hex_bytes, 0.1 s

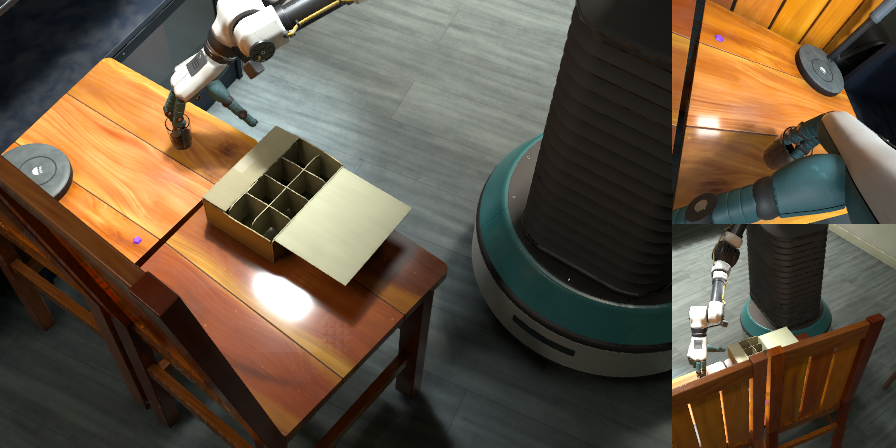R -262 1191 1082, 1 100 0, -92 1 -39, 96, tips 86 -27 90, 21 99 126, 2 82 127, -10 40 67, -21 38 63. Camera 1695, -1 82 58, 100 2 0

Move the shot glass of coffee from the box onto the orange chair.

800800800800800800000800800800800800800800800800800800800800800800
